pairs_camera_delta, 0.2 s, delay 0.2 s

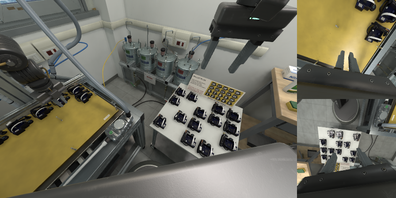R 190 -91 270, 0 63 78, -96 -21 17, 62. L -460 21 531, -8 59 81, 41 -72 56, 14. Base. Head -9 51. Camera 1462, 0 -63 -78

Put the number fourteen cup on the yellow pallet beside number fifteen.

R: position x=+0 y=+0 z=-1 rotation rx=+0.1 ry=+0.0 rz=+0.0 | L: position x=+126 y=-5 z=-42 rotation rx=-0.5 ry=-7.6 rz=-9.9 | base forward=+0 left=+0 turn_left=+0.0 | head pan=-0.1 tilt=+0.0
